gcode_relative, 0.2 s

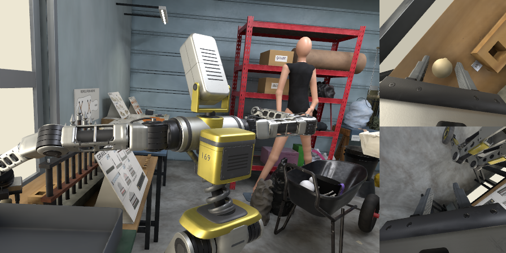R 234 -435 219, -3 32 -95, -55 78 28, 45. L 450 651 32, 42 -1 -91, -3 -100 0, 58. Base. Camera -650 554 541, 82 -55 -17, -55 -83 7

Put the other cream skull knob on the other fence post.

T2 G91 G1 X0.0 Y0.0 Z0.0 A0.0 B0.0 C0.0 S18.4
